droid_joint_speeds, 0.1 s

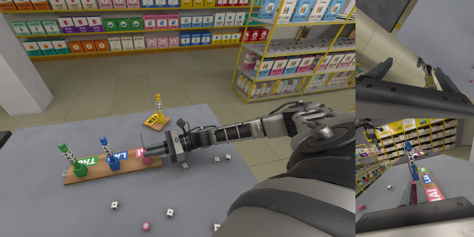R joints 29 65 -69 95 7 38 -137, 427 -178 67, 44 89 -10, 90 -45 0, 11. L joints 102 78 -96 110 -86 95 -147, 385 371 202, 0 0 -100, 0 -100 0, 110. Torso joints 467. Base. Camera 106 -54 499, 59 -48 -65, -63 -78 0

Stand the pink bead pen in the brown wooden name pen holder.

[0.02, -0.03, -0.02, -0.05, -0.02, 0.05, 0.02, 1.00, 0.00, 0.00, 0.00, 0.00, 0.00, -0.01, 0.00, 0.00, 0.003, 0.000, 0.000, 0.00]
